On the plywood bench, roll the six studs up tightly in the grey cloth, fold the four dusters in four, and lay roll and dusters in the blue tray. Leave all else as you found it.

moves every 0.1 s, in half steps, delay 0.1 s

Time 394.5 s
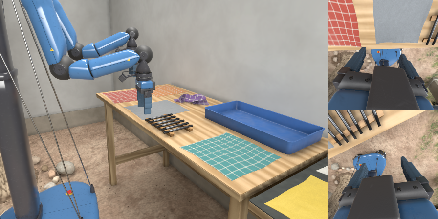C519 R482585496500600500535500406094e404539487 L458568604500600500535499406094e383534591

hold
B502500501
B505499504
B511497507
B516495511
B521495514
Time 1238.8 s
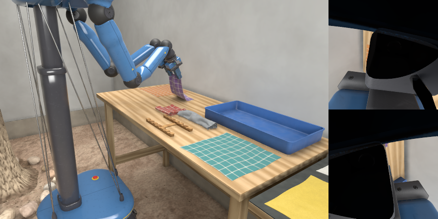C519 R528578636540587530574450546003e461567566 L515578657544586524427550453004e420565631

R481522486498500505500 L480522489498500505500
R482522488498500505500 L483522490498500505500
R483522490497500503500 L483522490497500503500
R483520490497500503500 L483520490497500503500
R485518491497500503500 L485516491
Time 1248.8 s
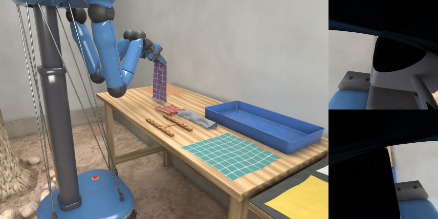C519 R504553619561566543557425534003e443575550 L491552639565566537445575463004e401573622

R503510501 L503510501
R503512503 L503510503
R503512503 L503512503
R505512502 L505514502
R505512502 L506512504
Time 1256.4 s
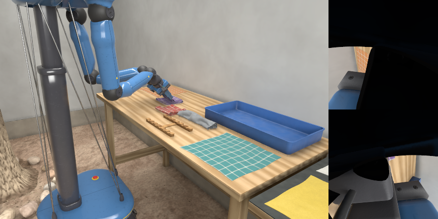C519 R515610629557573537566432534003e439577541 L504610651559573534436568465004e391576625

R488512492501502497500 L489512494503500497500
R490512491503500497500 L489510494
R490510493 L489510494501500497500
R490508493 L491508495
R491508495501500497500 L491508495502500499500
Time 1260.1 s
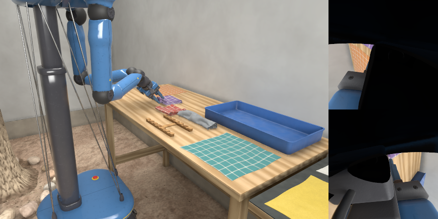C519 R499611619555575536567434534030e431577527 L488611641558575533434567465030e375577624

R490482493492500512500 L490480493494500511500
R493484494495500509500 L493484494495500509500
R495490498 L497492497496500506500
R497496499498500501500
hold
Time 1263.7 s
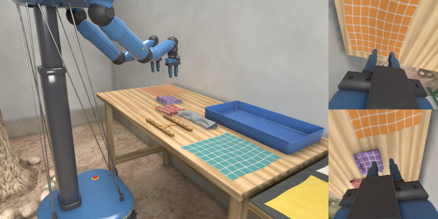C519 R520582666506600505584492553034e474537597 L487582716507600504416508447034e425550665

R508488518497498503500 L501490528
R506490513499500503500 L499492522499498503500
R503494507 L499494512
hold
hold
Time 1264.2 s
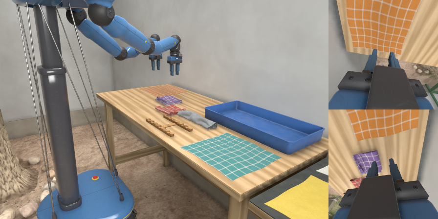C519 R522580671502600502584497554034e478526602 L488580723504600502416504446034e428544671

hold
hold
B502504500
B508515500
B514528500
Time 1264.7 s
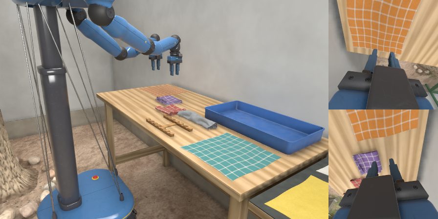C519 R522580671502600503584497554034e478526602 L488580723504600502416504446034e428544671

B517535500
B516533500
B510521500
hold
hold
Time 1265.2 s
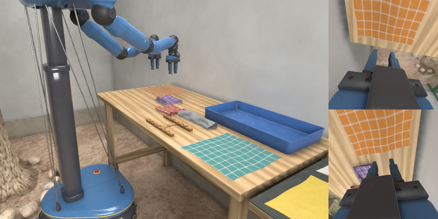C519 R520581691502600501584497554034e476526620 L485582743504600500416503446034e426544688

hold
hold
hold
L497510514498500501500
hold
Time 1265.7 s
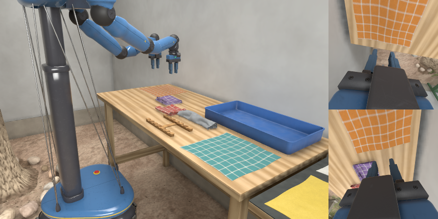C519 R520580687502600503584497554034e476527618 L486580739504600502416504446034e426544687

hold
hold
L499494494
R500502500 L500502500
R500514504e500512500 L500516504e500512500
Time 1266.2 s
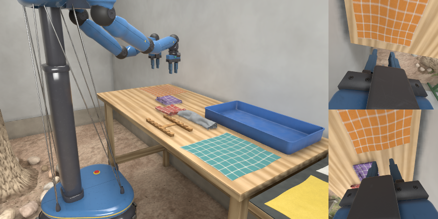C519 R520580687502600503584497554034e476526619 L486580739503600502416504446034e426544688

R499528503e500528500 L500530504e500528500
R498538501e500540500 L498540501e500540500
R499546498e500542500 L499546498e499544498
R501550497e500542500 L501548497e499544498
R500544500e500542500 L500542500e500542500
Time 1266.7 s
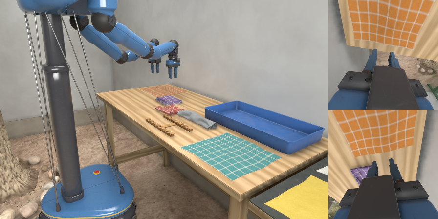C519 R520590688502600502584497554034e476534619 L486591740503600502416504446034e426552688

R500542500e500542500 L500542500e500542500
R498540501e500540500 L500540500e500540500
R500538500e500538500 L500538500e500538500
R500534500e500538500 L500534500e500538500
R500536500e500540500 L499536498e500540500
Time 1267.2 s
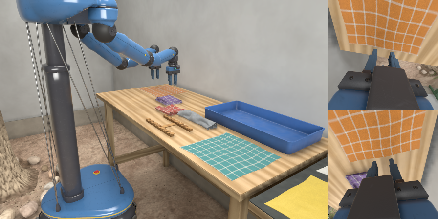C519 R520602688502600502584497554034e476545619 L486602740503600502416504446034e426563687

R500540500e500540500 L499540498e500542500
R500538500e500540500 L500538500e500540500
R500526500e500540500 L500526500e502536504
R500512500e500526500 L500512500e501522502
hold
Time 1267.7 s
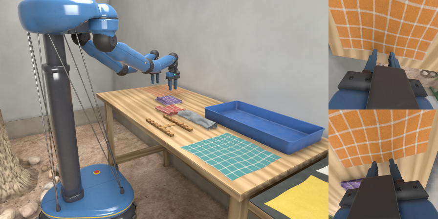C519 R520611688502600502584497554034e476557619 L486611740503600502416504446034e426574688

hold
hold
hold
R498504501 L498504501
R498508501498500501500 L498508501
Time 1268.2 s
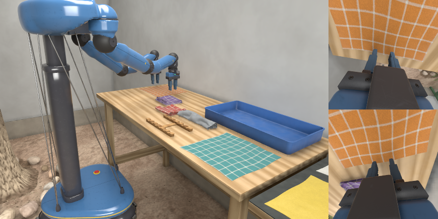C519 R520611688502600503584497554034e476557619 L486611740503600502416504446034e426575688

R496510500 L498510501499500503500
R496510502499500503500 L500510500
R496514502 L500510500499500503500
R496514502 L497514499
R496516502498500501500 L497514499498500501500
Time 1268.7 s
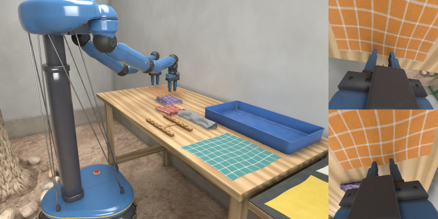C519 R519614688501600501584499554034e476556620 L485614740501600501416501446034e427574688

R496514502 L497514499
R496512502 L498512501498500501500
R498512501499500503500 L500512500
R500510500 L500508500
R500508500500500500500 L500508500
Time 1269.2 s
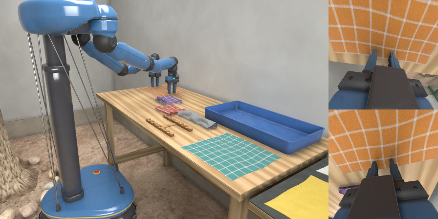C519 R519618689499600500584501554034e476553621 L485618740501600499416500446034e426574688

R499508498 L500508500
R499506498 L500506500
hold
L500506500501500502500
hold
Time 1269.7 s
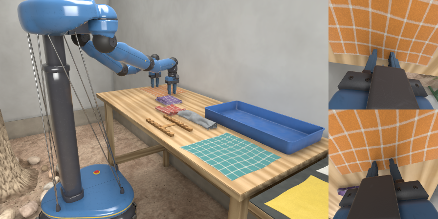C519 R519619688500600500584500554034e476553621 L485619740501600500416501446034e426574688

hold
R500506500500500500492 L500504500500500500492
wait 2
R500506500500500500504
R500506500500500500503 L500506500498500501504
L500506500500500500503
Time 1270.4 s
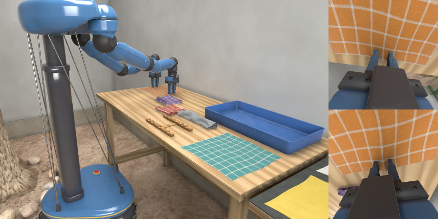C519 R519619689500600500584500554026e476553621 L485619740500600500416500446026e426574688

L500504500500500500500
hold
hold
R499506498498500501492 L500506500500500500492
hold
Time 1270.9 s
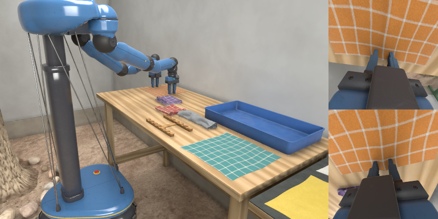C519 R519619689500600500584499554029e476553621 L485619740500600500416500446029e426574688

hold
hold
R500504500501500502503
hold
R500506500500500500500
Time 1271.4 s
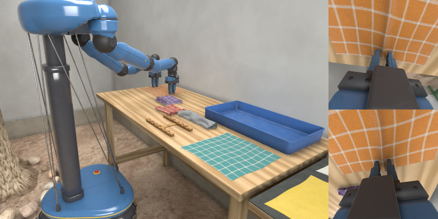C519 R519619689500600500584500554021e477553621 L485619740500600500416500446021e426575688

R500506500500500500490 L500504500498500501495
R500506500500500500490
R500506500500500500490
hold
R499506498498500501504
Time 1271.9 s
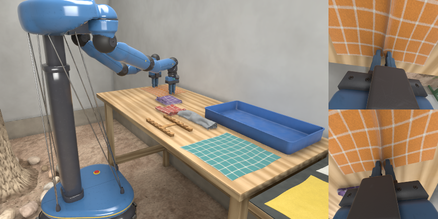C519 R519619689500600501584499554014e476553621 L485619740500600500416500446016e427574688

R499506498498500501497 L500506500500500500494
hold
hold
hold
hold
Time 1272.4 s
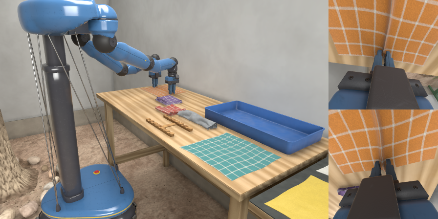C519 R519619689500600500584500554014e476552621 L485619740500600500416500446011e427574688

hold
R500506500500500500494 L500506500500500500494
R500506500500500500494 L500506500500500500494
L500506500500500500494
hold
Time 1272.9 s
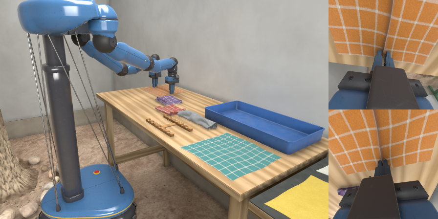C519 R519619689500600500584499554003e476553621 L485619740500600500416500446011e426575688

hold
hold
hold
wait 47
R499502498502500499500 L498502501499500498500
R500496500503500497500 L498496501501500497500
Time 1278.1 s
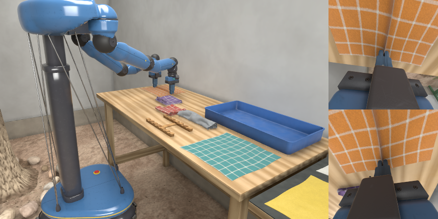C519 R519619689501600500584499554003e476553621 L485619740501600500416501446003e426575688

R500490500502500495500 L500490500504500494500
R499486498504500494500 L499484498506500493500
R499482498506500493500 L497482499506500493500
R499482498505500491500 L499482498505500491500
R500482500505500491500 L500482500505500491500
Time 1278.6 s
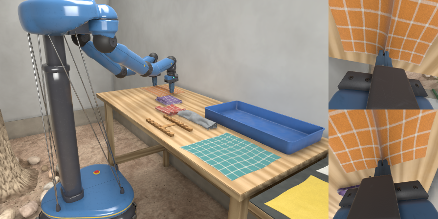C519 R519616689506600504584492554003e474561618 L485616740507600504416508446003e424578686

R500484500505500491500 L500484500503500492500
R500488500504500494500 L500488500504500494500
R500492500503500497500 L500490500503500497500
R499494498501500497500 L500494500501500497500
hold
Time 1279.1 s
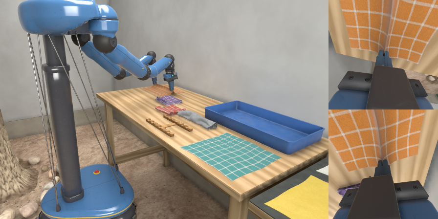C519 R519612688512599508583486553003e471566616 L485612740512599507417514447003e422580685

hold
R500500500
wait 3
R499498503 L498500501
hold
hold
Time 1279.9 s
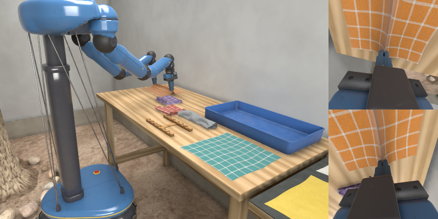C519 R519612689512599508583485553003e471566616 L485612740513599507417515447003e422581685

R499500498
hold
R499498498 L500496500
R500490500e500490500 L500490500e500490500
R500480500e500478500 L500480500e499480498
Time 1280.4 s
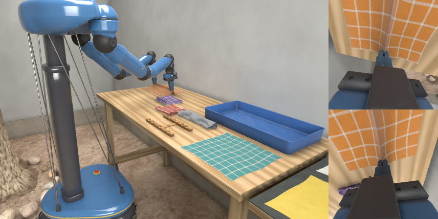C519 R518612689512599508583485553003e471566616 L485612740513599507417515447003e422580685

R500468500e500468500 L500470500e499470498
R499460498e500464500 L499460498e500464500
R499452498e500460500 L499452498e503460501
R500452500e500460500 L500450500e503458501
R500456500e500460500 L500456500e500460500
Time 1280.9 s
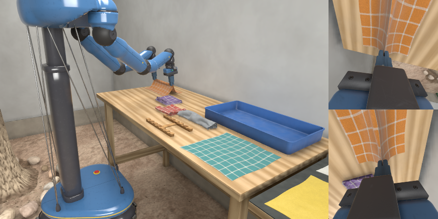C519 R518601689512599508583485553003e471558616 L485601740513599507417515447003e422572685

R500460500e500460500 L498460501e500460500
R500462500e500460500 L498460501e500460500
R500460500e500462500 L500458500e500460500
R499460498e499462498 L500460500e500462500
R499462498e499462498 L500464500e499462498
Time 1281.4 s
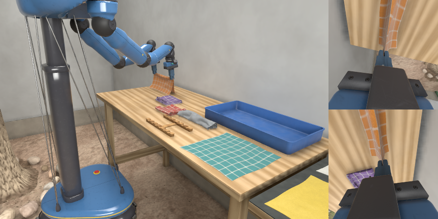C519 R519590689512599508583485553003e471547616 L485590740513599507417515447003e422561685

R500462500e500460500 L500462500e499460498
R500462500e500460500 L499460498e499462498
R500458500e500462500 L500458500e500462500
R499460498e500464500 L500460500e500462500
R500462500e499462498 L500464500e499462498
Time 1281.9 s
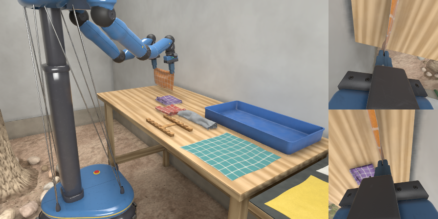C519 R519579689512599508583485553003e471536616 L485579740513599507417515447003e422550685

R500462500e499462498 L499462498e499462498
R500460500e500462500 L497460499e499462498
R499462498e499462498 L498460501e500462500
R499460498e499462498 L500462500e500460500
R500458500e500460500 L500460500e500460500
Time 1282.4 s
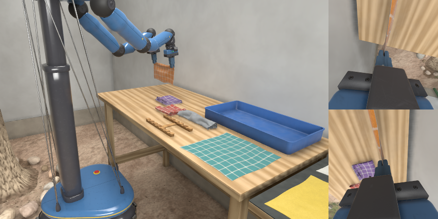C519 R518569689512599508583485553003e471525616 L485569740513599507417515447003e422539685

R500460500e500460500 L500458500e500460500
R500462500e500462500 L500460500e499460498
R499466498e499464498 L500466500e499462498
R499474498e499464498 L499474498e497466497
R500484500e499478498 L499484498e498478496
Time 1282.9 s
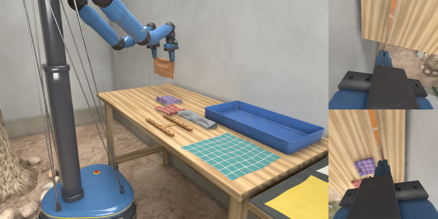C519 R519558689512599508583485553003e471514616 L485558740513599507417515447003e422528685

hold
hold
hold
hold
hold
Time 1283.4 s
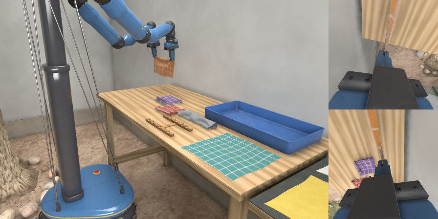C519 R519557689512599508583485553003e471511616 L485557740513599507417515447003e422526685

hold
hold
hold
hold
hold
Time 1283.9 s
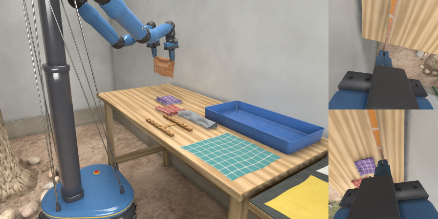C519 R519557689512599508583485553003e471511616 L485557740513599507417515447003e422526685

hold
R496500500500498500500 L492500497502498499500
R493504499502496499500 L484504494502494499500
R491508500501492497500 L477508493502492499500
R489508500501492497500 L474508492501492497500
R487510499501492497500 L471510489501492497500
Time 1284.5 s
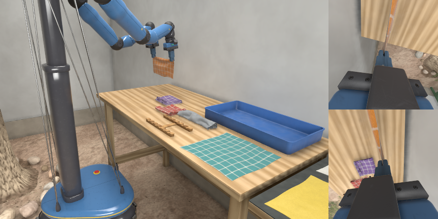C519 R518558689513599509581484556003e470513615 L482558739513599509419516444003e420529683

R485510500501490497500 L468510488502490499500
R485512500501488497500 L465512485502488499500
R485514500504486498500 L462514484501488497500
R483516501504486498500 L460516483501486497500
R479516503503486497500 L457518482503486497500
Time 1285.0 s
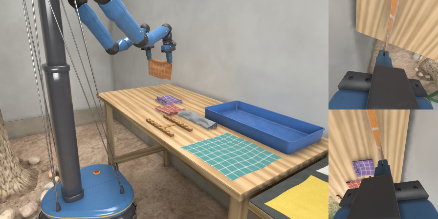C519 R514562689514598512575482564003e467518613 L473562736514598512425518436002e412536678

R477516503503486497500 L456518480503484497500
R477516503503484497500 L454518479504484498500
R477516503503484497500 L454518479504484498500
R477520502503484497500 L454520479503484497500
R476520504503484497500 L453520477503484497500
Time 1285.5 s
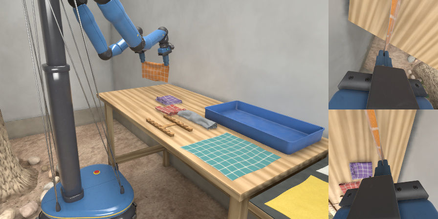C519 R508567690515597517564478573003e463523610 L461567730515597517436523427002e401544669

R474518505504482498500 L452520475502484499500
R474518505504482498500 L452520475502482499500
R474520505505484498500 L454520474504482498500
R474518505505484498500 L455518476505484498500
R472518506503484497500 L456518475504484498500
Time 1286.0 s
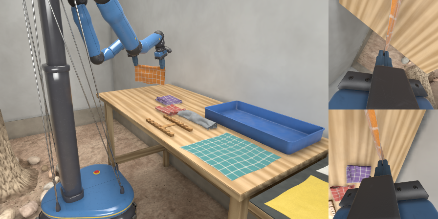C519 R501572691514596523551473582003e459528607 L448573723514597522449526418002e390550658

R473516508503484497500 L456518475504484498500
R474518505504484498500 L456520475504484498500
R474518505504484498500 L461518476504484498500
R475516507504484498500 L464516477502484499500
R476516506504486498500 L464516478502486499500
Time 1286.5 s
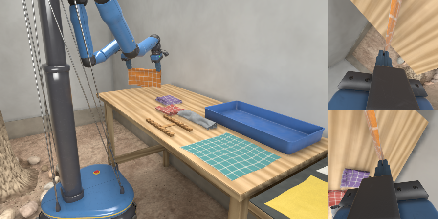C519 R493577693512595528537470588003e455532604 L436578717513595527463530412002e379553647

R476514506504488498500 L467516480504488500500
R478512505504488498500 L470514481504488500500
R480512504504488500500 L473512483502488499500
R482510504503490501500 L476512484502490499500
R485508505502492499500 L479510487502492499500
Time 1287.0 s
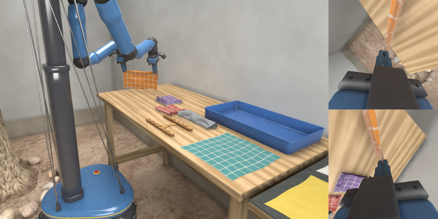C519 R487581695509594532526466591003e452534602 L428582711510594531475533409002e370553638

R486508504502494499500 L484508488502494499500
R490506502502494499500 L487506490502494499500
hold
L497500499
R500500500
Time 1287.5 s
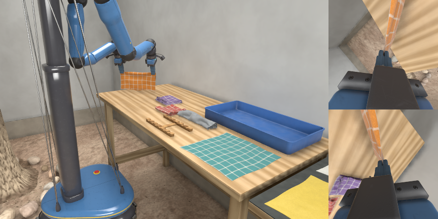C519 R484583696508594534520465591003e451535601 L424584708509594533480534408002e366553633

hold
hold
hold
hold
hold
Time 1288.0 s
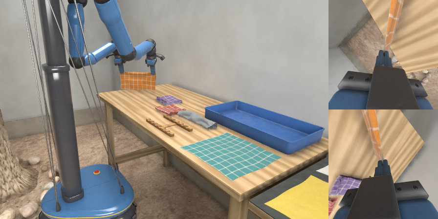C519 R484583696508594534520465591003e451535601 L424584709509594533480534408002e366553633

hold
R499504498 L499502498
R500508496 L498506496
R499510494 L498510495
R499512494 L499510494
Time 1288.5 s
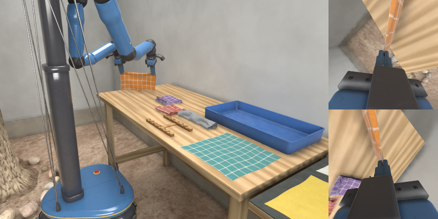C519 R484584695508594534520465591003e451536601 L423585708509594533480534408002e366553633

R499514494 L499510494
R499514492 L499512492
R499512492 L498512490
R498510490 L498510490
R497510488 L497508488
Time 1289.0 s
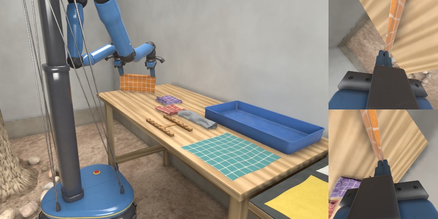C519 R483588693508594534520465591003e450537599 L423588706508594533480534408002e364552631

R497508488 L497506488
R496506486 L496506486
R495506485 L495506485
R496506482 L496506482
R496504480 L496504480
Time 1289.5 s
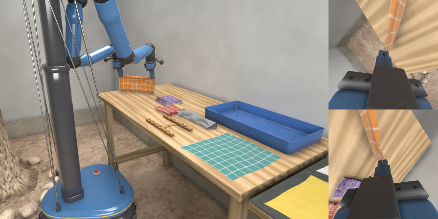C519 R482590690508594534520465591003e449540595 L422590703508594533480534408002e361552629

R496506480 L494504481
R496506480 L494506481
R496506480 L496508480
R496508480 L496508480
R496510480 L496508480
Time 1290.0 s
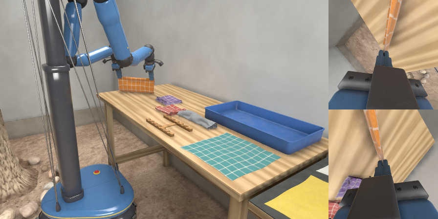C519 R481592684508594534520465591003e447543590 L421592697508594533480534408002e356550626

R496512480 L496510480
R496512482 L496514480
R496514480 L496516480
R496518480 L496516480
R496518480 L495518478
